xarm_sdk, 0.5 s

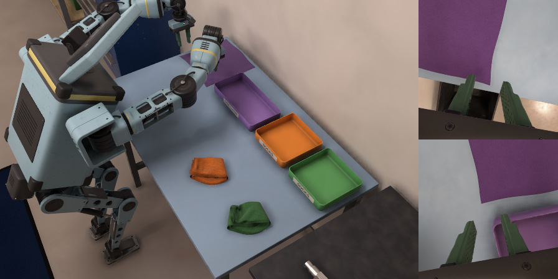R 663 -51 928, 2 13 -99, 100 -8 1, 37. L 680 198 925, -1 -13 -99, -100 7 0, 38. Base. Camera -140 -1287 2167, 35 55 -76, 83 -56 -3
right.set_servo_cartesian([662.6, -51.3, 928.2, 179.6, -7.7, 85.6])
right.set_gripper_position(288)
left.set_servo_cartesian([680.3, 198.2, 925.5, -179.9, -7.6, -94.1])
left.set_gripper_position(293)
base.move(0.0, 0.0, 0.0)

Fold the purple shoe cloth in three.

right.set_servo_cartesian([663.0, -51.7, 927.9, 179.7, -7.7, 85.5])
left.set_servo_cartesian([680.6, 197.7, 925.2, -179.9, -7.4, -94.1])
base.move(-0.1, 18.2, 0.4)
